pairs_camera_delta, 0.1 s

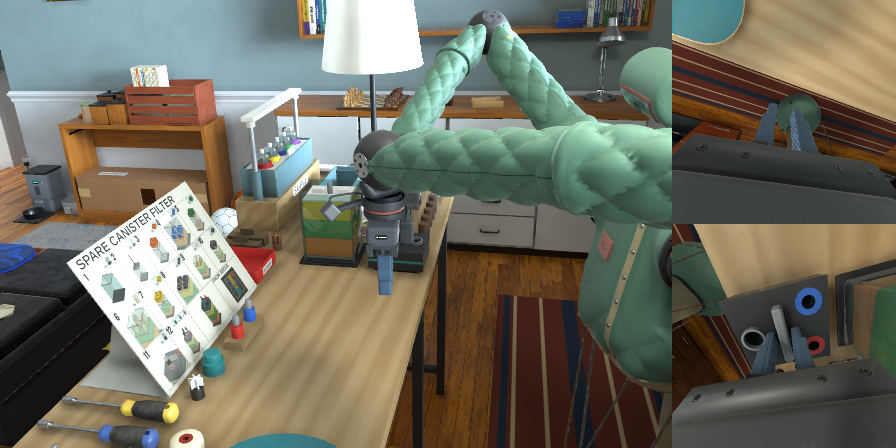R 155 22 1553, 5 92 39, -96 -6 26, 22. L 81 95 1008, 5 92 39, 15 -39 91, 21. Base. Camera 717, -5 -92 -39

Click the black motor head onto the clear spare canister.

R: position x=+0 y=+8 z=+3 rotation rx=+0.1 ry=-0.1 rz=+0.1 | L: position x=+0 y=+0 z=+0 | base forward=+0 left=+0 turn_left=+0.0
